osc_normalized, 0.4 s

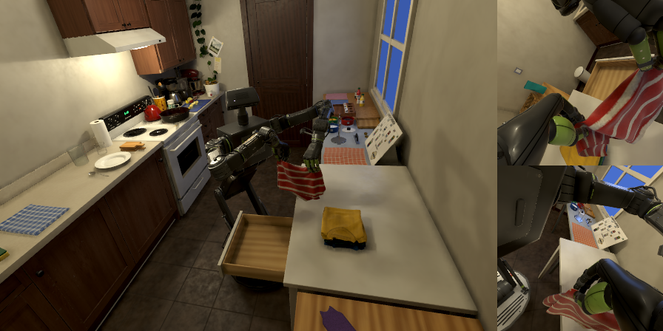R 281 43 1092, -2 0 -100, -15 99 1, 0, tips 15 42 122, 21 57 125, 4 57 125, -12 51 122, -28 53 109. L 475 84 1087, 16 3 -99, -17 99 0, 0, tips 16 -38 126, 22 -52 126, 4 -51 127, -13 -47 122, -27 -49 110. Base. Camera 1264 -783 1795, -74 46 -49, 58 81 -11

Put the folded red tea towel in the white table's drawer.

[0.000, 0.000, 0.000, 0.000, 0.000, 0.000, 1.00, 0.000, 0.000, 0.000, 0.000, 0.000, 0.000, 0.000, 0.000, 0.000, 0.000, 0.000, 0.000, 0.000, 0.000, 0.000, 0.002, 0.001, -0.001, 0.000, 0.000, 0.000, 1.00, 0.000, 0.000, 0.000, 0.000, 0.000, 0.000, 0.000, 0.000, 0.000, 0.000, 0.000, 0.000, 0.000, 0.000, 0.000, 0.140, 0.048, -0.391]
